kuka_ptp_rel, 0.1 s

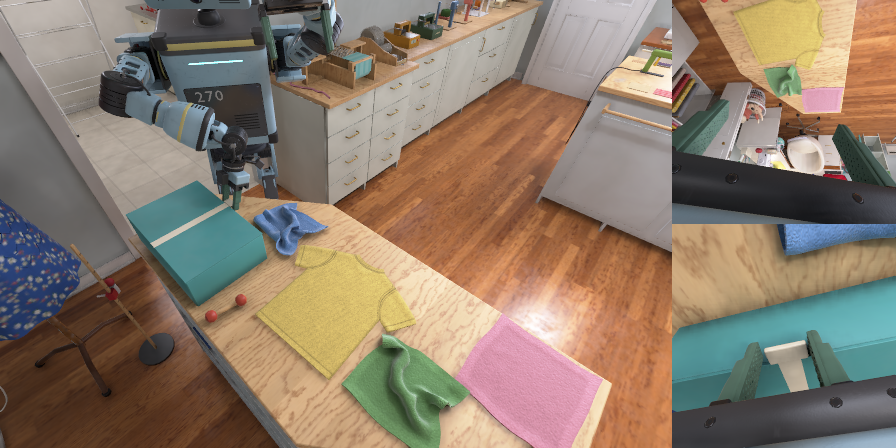R joints 109 1 -117 86 89 -78 141, 458 -16 114, 16 -26 -95, 84 55 -1, 48. L joints 125 16 -54 52 58 -115 35, 590 229 595, 48 9 -87, -17 98 1, 110. Torso joints 503. Base. Camera 1327 140 818, -70 15 -70, 21 98 0

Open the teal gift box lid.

R: GRIP(45.0)
